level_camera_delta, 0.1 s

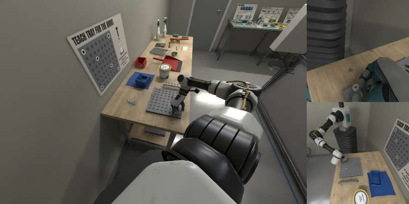R 178 608 395, 20 89 -41, -90 0 -43, 2, tips 17 34 106, 18 57 108, 7 44 67, -10 42 60, -21 40 54. Base. Head -43 50. Camera 1542, 0 77 64, 100 0 0

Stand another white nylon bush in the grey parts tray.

R499505499500500500498t500503499i500497498m500500500r500500499l500500500 B500500500
